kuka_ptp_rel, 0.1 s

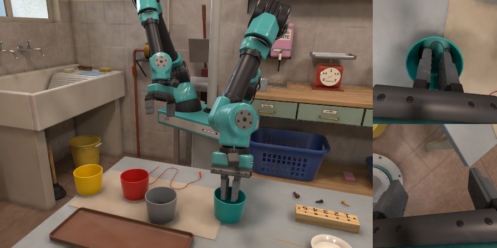R joints -34 36 133 -107 13 -130, 469 110 147, 32 29 -90, 95 -11 30, 94. L joints 22 38 101 -62 21 49, 663 546 63, 33 17 -93, 34 -94 -5, 14. Camera 1200 851 454, -73 -61 -32, -65 76 1

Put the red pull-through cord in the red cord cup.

R: PTP_REL {A1 0.02, A2 -0.02, A3 0.02, A4 -0.07, A5 -0.01, A6 0.05}
L: PTP_REL {A1 -0.78, A2 -1.03, A3 -0.05, A4 2.70, A5 1.12, A6 -2.20}
L: GRIP(17.0)
